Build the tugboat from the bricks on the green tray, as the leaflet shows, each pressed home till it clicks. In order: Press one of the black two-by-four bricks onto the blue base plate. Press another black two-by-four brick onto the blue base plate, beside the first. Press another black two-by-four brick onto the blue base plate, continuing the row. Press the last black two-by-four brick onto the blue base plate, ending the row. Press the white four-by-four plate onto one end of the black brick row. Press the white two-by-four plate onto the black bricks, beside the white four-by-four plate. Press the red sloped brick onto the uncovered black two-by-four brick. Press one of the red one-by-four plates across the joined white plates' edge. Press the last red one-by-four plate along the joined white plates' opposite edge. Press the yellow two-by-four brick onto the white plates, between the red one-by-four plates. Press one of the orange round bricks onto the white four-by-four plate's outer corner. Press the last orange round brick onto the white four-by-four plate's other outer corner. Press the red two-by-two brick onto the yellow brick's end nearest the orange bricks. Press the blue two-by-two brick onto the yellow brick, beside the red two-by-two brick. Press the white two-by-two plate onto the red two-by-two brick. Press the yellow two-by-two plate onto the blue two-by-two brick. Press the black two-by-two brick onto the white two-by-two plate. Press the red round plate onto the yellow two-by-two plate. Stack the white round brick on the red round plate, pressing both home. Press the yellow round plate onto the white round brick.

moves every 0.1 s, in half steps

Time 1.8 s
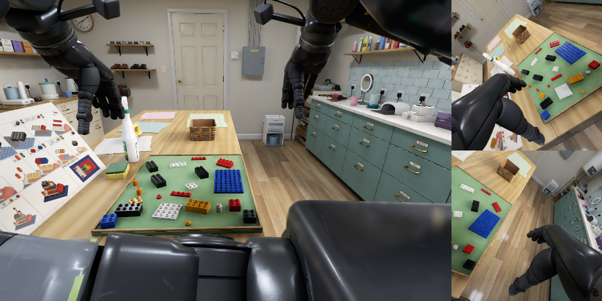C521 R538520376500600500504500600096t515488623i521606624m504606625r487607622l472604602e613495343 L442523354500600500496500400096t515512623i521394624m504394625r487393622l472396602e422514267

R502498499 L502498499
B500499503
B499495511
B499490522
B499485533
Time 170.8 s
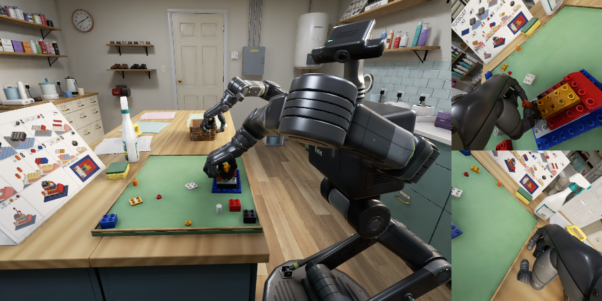C521 R485567480496600499402495478011t517528607i517566608m506543574r490540566l478539559e558528552 L496585410496600500600504499005t517467606i518439608m506455562r490457556l478459551e535515334

R439502436500498500500 L502496499t501503501i500498500
R426506423501496502500 L502492496t500504501i500498500
R416510414e412456425 L501486492t499503499i499496499
R411514408500496503500 L503478485t500502499i500496500m500501505r500500503l501502502
R407518406 L502470467500502500500m500501506r500501504l501502505
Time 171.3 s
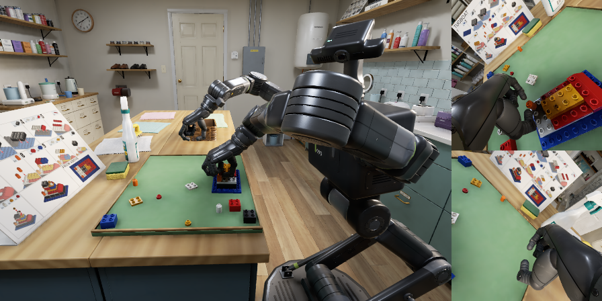C521 R466570460496600499403496476011t518528607i517566608m506543574r490540566l478539559e537518535 L495582408496600500600504499012t517472606i518435607m506456565r490457558l479460552e536514333

R407520406498496501500 L500466450500504500500m500500506r500502507l500501504
R405522404 L498460429500506500500t500500501i499500500m500500506l500501503
R405522404501496502500 L498460413500508500500m500500505r500500503l500500502e562498418
R405524404 L498460398500508500500m500501504r500500502e576504406
R407524406500496503500 L499460389500510500500m500500502r500500502l500500502e584514407
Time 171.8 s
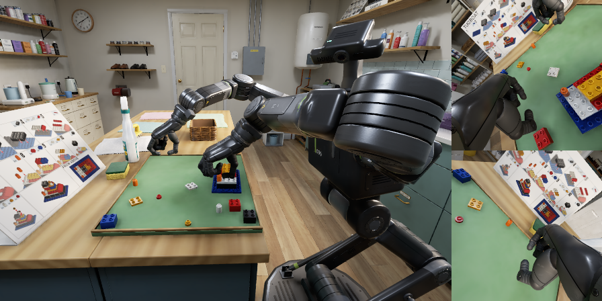C521 R442576436497600499404497473011t518528607i517566608m506543574r490540566l478539559e518520509 L495573388496600500600504494012t517472607i517434608m506456573r490459564l478461557e549513316

R413524414 L498464390500510500500m500500501
R422524424498498501500 L498472400500508500500r500501501l500500502
R435522440500498503500 L498478419498506501500r500501501l501500502
R448518452500498503500 L499486436498504501500
R465516470 L500494456500504500500
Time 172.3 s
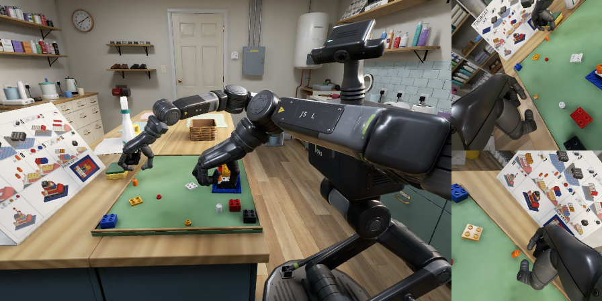C521 R426582419496600499405496470011t518528607i517566608m506543574r490540566l478539559e510530482 L494567367495600501599505488012t517472607i517434608m506456574r490460566l479461560e567520299

R479510484 L501500473
R491506495 L501500489499502498500
L502500499
R500498503
hold
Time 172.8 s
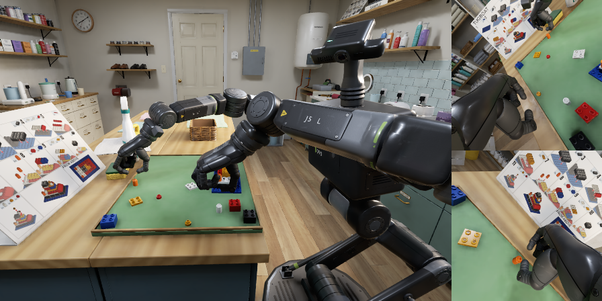C521 R423583417496600499405495471011t518528607i517566608m506543574r490540566l478539559e509532477 L494568364496600501599504486012t517472607i517434608m506456574r490460566l479461560e569522297

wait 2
R503498503
hold
R502498506 L502496506
R504498507 L501496507
hold
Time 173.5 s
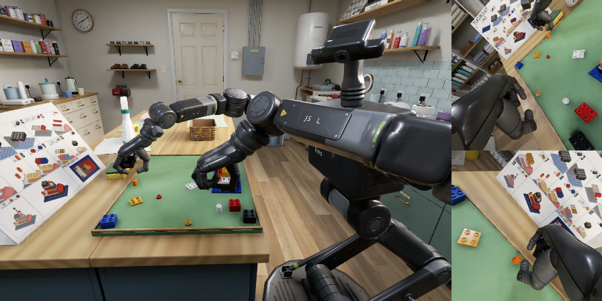C521 R424583418496600499405495471011t518528607i517566608m506543574r490540566l478539559e509532477 L495568365496600501599504486012t517472607i517434608m506456574r490460566l479461560e569521298

hold
hold
R503512497
R503526497500498500500
R503534500
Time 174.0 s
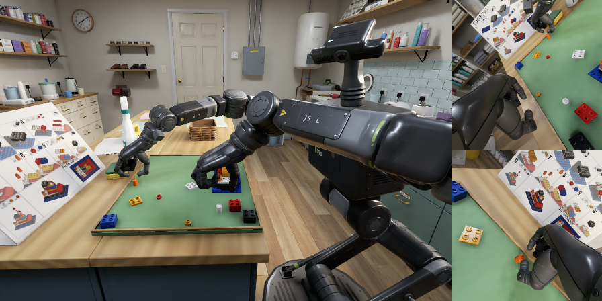C521 R424587417496600499405496470011t518528607i517566608m506543574r490540566l478539559e509534477 L494568365496600501599504486012t517472607i517434608m506456574r490460566l479461560e569521298

R503528503
R503524503
R503516503
R501506502
hold
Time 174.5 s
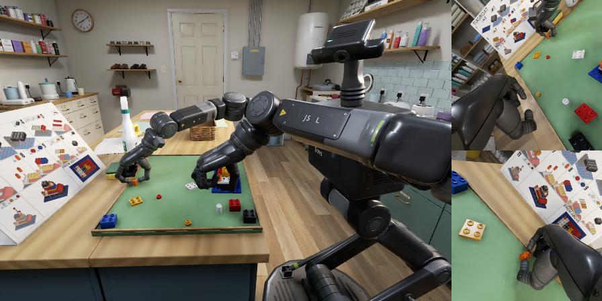C521 R424592418496600499405495470011t518528607i517566608m506543574r490540566l478539559e509536478 L494568365496600501599504486012t517472607i517434608m506456574r490460566l479461560e569521298

hold
hold
R504498505t500503500i500497500
Rt500505500i501495500
hold
Ri501495500
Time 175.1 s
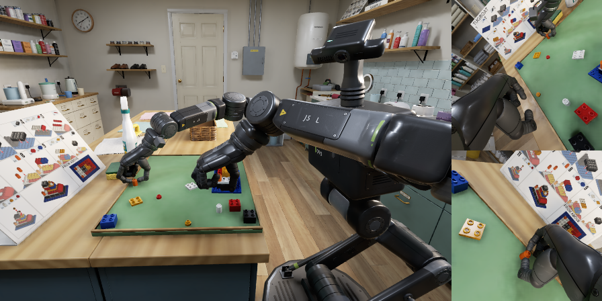C521 R424592418496600499405495470005t518533607i518562608m506543574r490540566l478539559e509536478 L494568365496600501599504486012t517472607i517434608m506456574r490460566l479461560e569521298

Ri500495500
R503498503t500499499i500498499
R503500503t501504496i501495496m500500497r500500498l501501498
Rt501510494i502492494r500500497
R501500502m500500497r500500497l501501497
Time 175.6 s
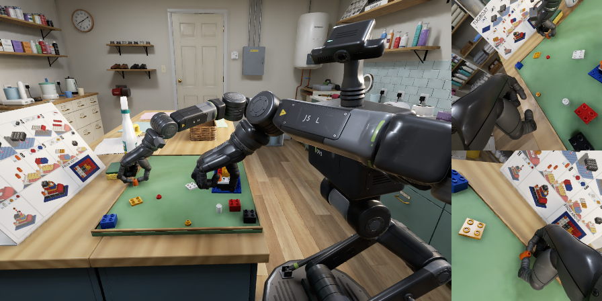C521 R424592418496600499405495470003t518533605i519559607m506543571r490540563l479540558e508536478 L494568365496600501599504486012t517472607i517434608m506456574r490460566l479461560e569521298

Rt501511496i502490496m500500497r500500497
Rm500500497r500500497l500500498
Rm500500497r500500497l500500498
Ri501489495m500500497r500500497l500500498
R504494502
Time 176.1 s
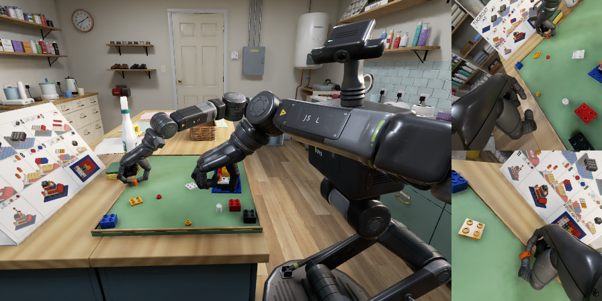C521 R424592418495600499405495470003t518533606i519559608m506543567r490540559l479540554e508536478 L494568365496600501599504486012t517472607i517434608m506456574r490460566l479461560e569521298

R508482501t501511494m500500497r500501497l500501498
R521468501
R538456499500498500500
R560456497500496500500m500501498r500501499l500501498e513448541
R581454495499494498500e518444550 Le501494502
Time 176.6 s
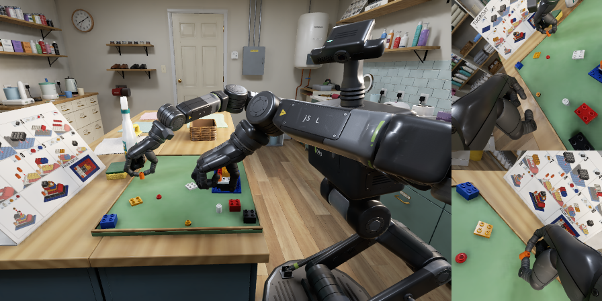C521 R432584417495600499405495468003t518533606i519559608m506544563r490542557l478541551e510529484 L494568365496600501599504486012t517472607i517434608m506456574r490460566l479461560e569521298

R601456494499492498500
R617458491499492498500i501489494m500501500r499501499
R624466490502492499500
R628472488502490499500
R630476488500490497500
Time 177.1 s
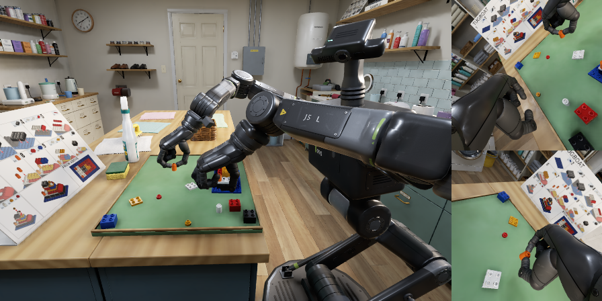C521 R461576415495600499408495461003t518533606i518559608m506545563r490543556l478542551e516516497 L494568365496600501599504486012t517472607i517434608m506456574r490460566l479461560e569521298

R630480488499490498500e526462528
R632484490499490498500e525462521
R630490488500490497500
R626498489500492497500
R618506488502492499500
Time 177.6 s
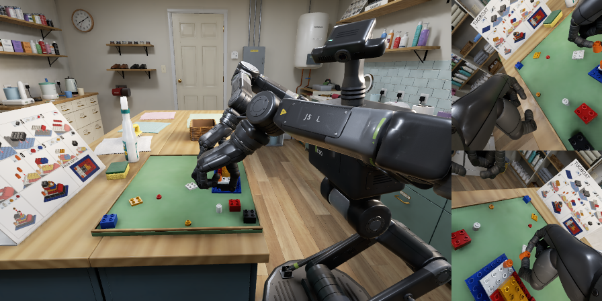C521 R493574413496600498411495455004t518533606i518559608m506545563r490543556l478542551e521508502 L494568365496600501599504486012t517472607i517434608m506456574r490460566l479461560e569520298

R599516491500492500500
R577522493
R554526497500496497500e497498487
R530524499
R513518500
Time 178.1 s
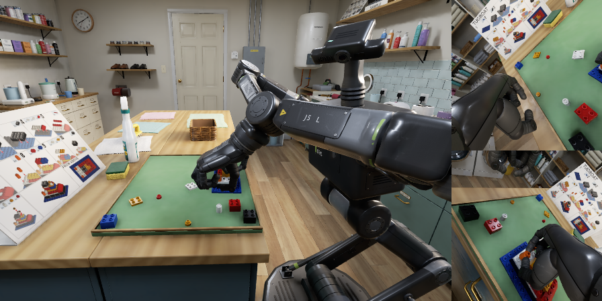C521 R507580411497600498413496451004t518533606i518559608m506545563r490543556l478542551e521507500 L494568365496600501599504486012t517472607i517434608m506456574r490460566l479461560e569521298

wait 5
R501498502
hold
R501498502
hold
hold
R501504502
R500510503
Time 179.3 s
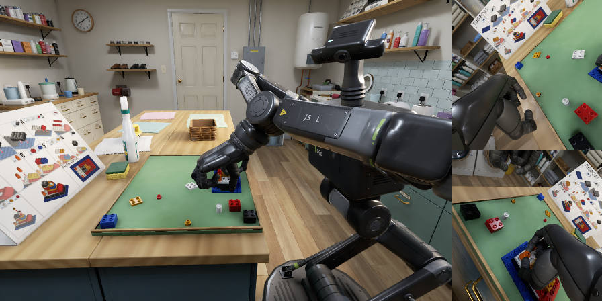C521 R507581411497600498413496451004t518533606i518559608m506545563r490543556l478542551e521507499 L494568365496600501599504486012t517472607i517434608m506456574r490460566l479461560e569521298

R498512501
R500510500
R503506500
R507502505
R503500503
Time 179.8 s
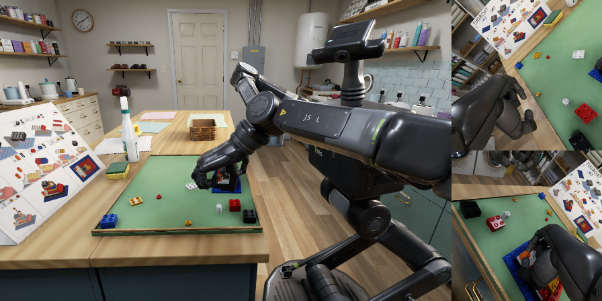C521 R507583411497600498413496451003t518533606i518559608m506545563r490543556l478542551e520509499 L494568365496600501599504486012t517472607i517434608m506456574r490460566l479461560e569521298

R497500503
R498500504t501510495
R504500507
R502502506
R497500503
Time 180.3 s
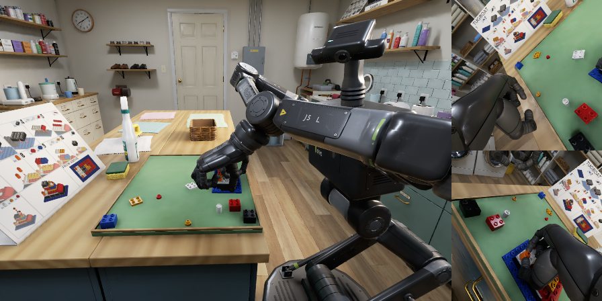C521 R507583412497600498413496451004t518533606i518559608m506545563r490543556l478542551e520509499 L494568365496600501599504486012t517472607i517434608m506456574r490460566l479461560e569521298

R498500501
R503500500
R506504501
R503506500
hold
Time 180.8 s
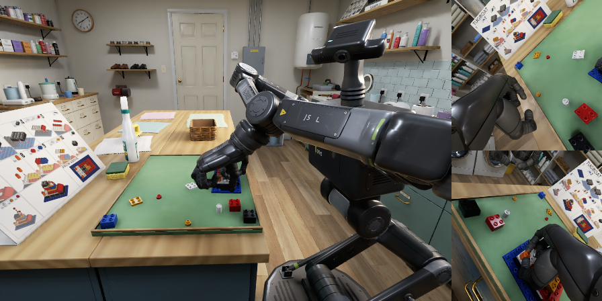C521 R507584411497600498413496451003t517533606i518559608m506545563r490543556l478542551e519509499 L494568365496600501599504486012t517472607i517434608m506456574r490460566l479461560e569521298

hold
hold
R504504502
R504508502
R504510502
R504512502
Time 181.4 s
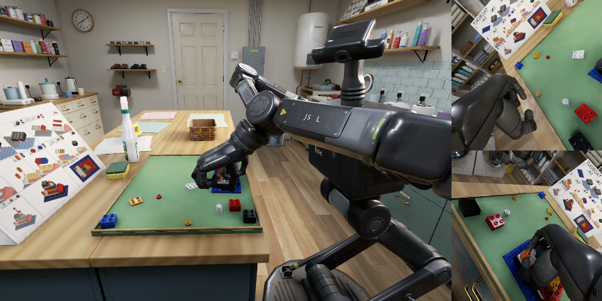C521 R507584411496600498413496451004t517533606i518559608m506545563r490543556l478542551e519510499 L494568365496600501599504486012t517472607i517434608m506456574r490460566l479461560e569521298

R503512500
hold
hold
R503508500t502507497i502491495 L497488500
R503504500t501502499i501497499 L487480500
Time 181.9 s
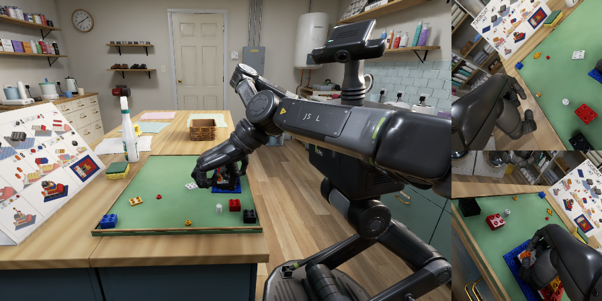C521 R507584411496600498413496451004t517534605i518559607m506545563r490543556l478542551e519510499 L494567365496600501599504486012t517472607i517434608m506456574r490460566l479461560e569521298

R503500500t500499500i500500501 L466476500
R503498500t500498500i500501500 L448484499
R501496502t500497501i500502500 L439498498
R501494502t500497501i499502499 L442510499e468496521
R503486500t500496500i499504500 L459516500
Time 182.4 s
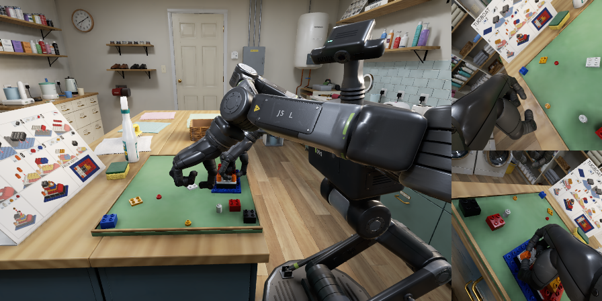C521 R507584411497600498413496451009t517530606i518562607m506545563r490543556l478542551e519510499 L481566364497600501599503486012t517472607i517434608m506456574r490460566l479461560e562519302

R503476497498502501500i499504500m500499502r500499501l500499501 L477514501
R503464487498506501500t500499500m500499505r501497503 L493510501
R503460472500514500500m500498507r500498506l500499504e507470461
R504470448500526500500m500499507r500499505l501497505e502466421
R503484428500536500500m500500506l501499506
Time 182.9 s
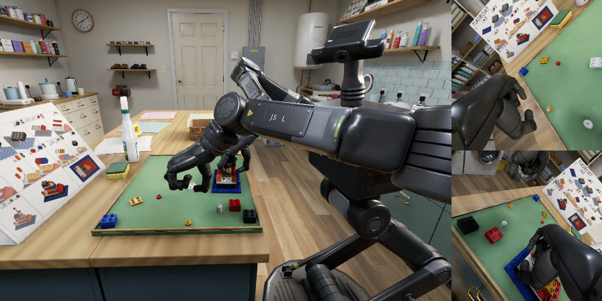C521 R507577404496600498407496463011t517528606i517566607m506543571r490540562l478539555e521504491 L479568364496600501599504486012t517472607i517434608m506456574r490460566l479461560e560520303

R502504418501540502500r500500502 L501498502
R502516421501540502500r500500502l500501503
R503524435500534503500r500500502
R503524451498526501500r500500502e495528421
R503520469498516501500r500500502l501499501e489534455
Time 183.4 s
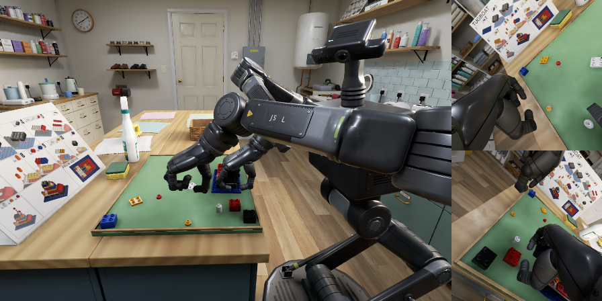C521 R507582387496600500401496491011t517528606i517566607m506543574r490540565l478540559e520506464 L479568364496600501599504486012t517472607i517434608m506456574r490460566l479461560e560520303

R502516483498508501500e488532473
Re493520488
hold
R501498502500500500500
hold
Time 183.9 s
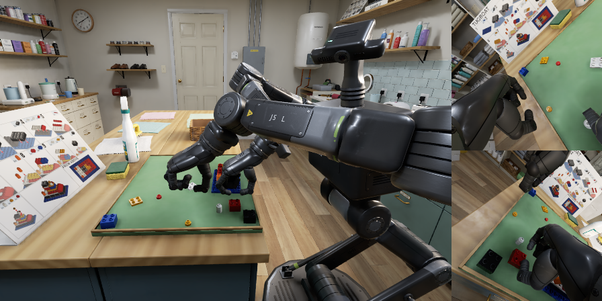C521 R507583385495600500400495493011t517528606i517566607m506543574r490540566l479539560e519510461 L479568364496600501599504486012t517472607i517434608m506456574r490460566l479461560e560520303

hold
R500510503e489524499
R500522503499502498500e480542501
R500530503e480544501
R500526503e484536500
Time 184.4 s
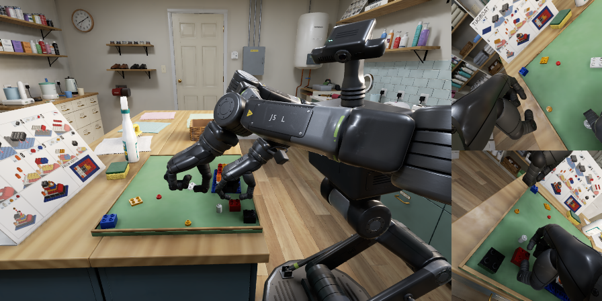C521 R507588386496600500400496494011t517528606i517566607m506543574r490540566l479539560e516516461 L479568364496600501599504486012t517472607i517434608m506456574r490460566l479461560e560519303

R503520503e487534500
R504512502e490528500
R501506502e493520501
Rt500499501
hold
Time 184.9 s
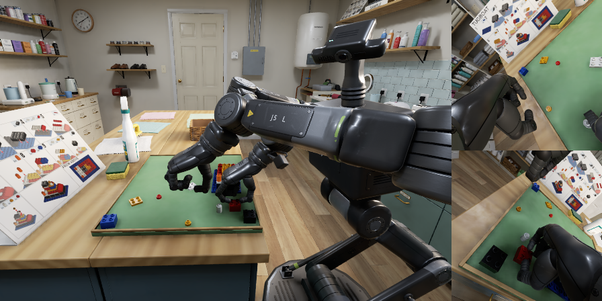C521 R507590385496600499400496494011t517529605i518566607m506543574r490540566l479539560e514521461 L479568364496600501599504486012t517472607i517434608m506456574r490460566l479461560e560520303

Ri500501501
hold
Rt500504501i500496501
hold
Ri500496501
Rt501499500i500499500
Rt501502499i501497498m500500499r500500499l500500499
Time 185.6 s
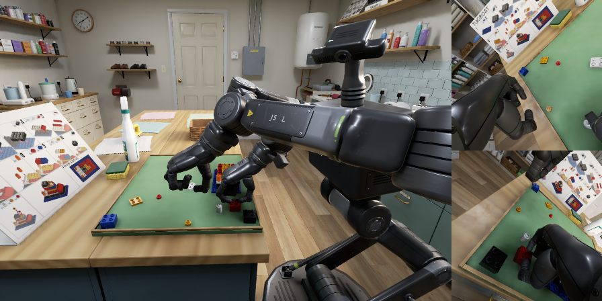C521 R507590385496600499400496494008t517530606i518563608m506543574r490540566l479539560e514521461 L479568364496600501599504486012t517472607i517434608m506456574r490460566l479461560e560520303

Rt501505498i501494497m500500497r500500497l501500497
Rt501508498i501493497
Rt501507498m500500497r500500497l501500497
Rt501508497i501491496m500500497r500500497l501500497
Rm500500497
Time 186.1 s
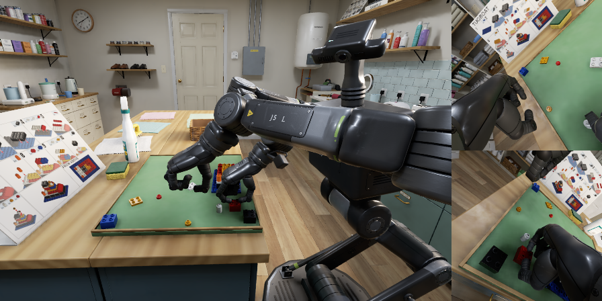C521 R507590385496600499400496494007t517531606i518563607m506544569r490540561l479539555e514521461 L479568364496600501599504486012t517472607i517434608m506456574r490460566l479461560e560520303

Rm500500497r500500497l500500498
Rm500500497r500501497l500500498
hold
R501502504m500500497r500501498l500501498
R501492504e497508503
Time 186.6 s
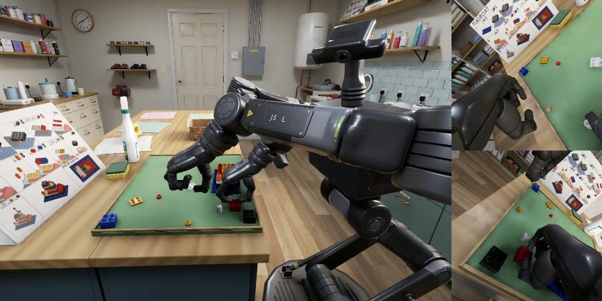C521 R507590385496600499400496494007t517531606i518563608m506544564r490540557l479540552e514521461 L479568364496600501599504486012t517472607i517434608m506456574r490460566l479461560e560520303

R501478507e493514511
R498460517t501506497i501493497m500501499r499501499l500501499e495504519
R499448530t501503498i501495498
R497442549500502500500i501496499r500502500l500501499e505460547
R494442568500504500500l500501500e511454564
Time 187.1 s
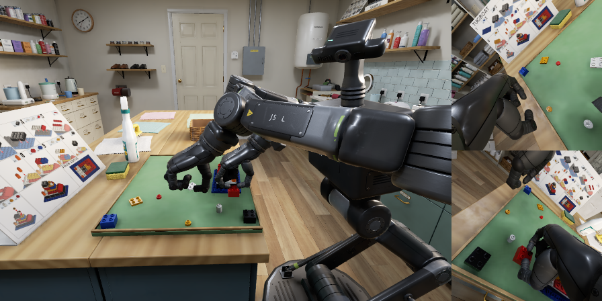C521 R506580392496600500400496495008t517531606i518563608m506545563r490542556l478541551e513519468 L479568364496600501599504486012t517472607i517434608m506456574r490460566l479461560e560519303

R490444586500506500500i501496498m500500501
R488454598502506499500t500502499
R486460600500506500500t500503498i500495497
R490476594500506500500t500504498i501494497
R493492576500506500500t500503498i501495498m500500499r499500499
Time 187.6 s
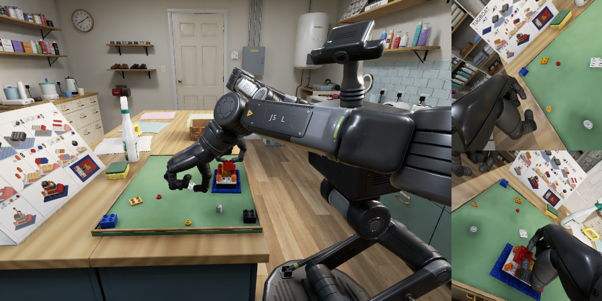C521 R503571415496600499400496500007t517531606i518563608m506545564r490543557l478542552e516513491 L479568364496600501599504486012t517472607i517434608m506456574r490460566l479461560e560520303

R493506560i501496498
R497514537t500502499
R499516521503502500500m500500501r500500501
R502510509
hold
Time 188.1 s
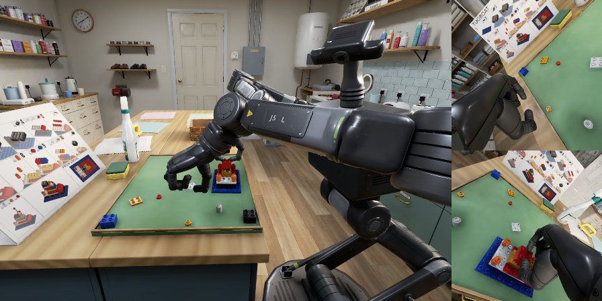C521 R501574422496600501400496502008t517531606i518563608m506545564r490542557l478542552e517515499 L479568364496600501599504486012t517472607i517434608m506456574r490460566l479461560e560520303

R501498502
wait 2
R501504502500498500500
R500508500500496500500
R500512503
R499510506498498501500
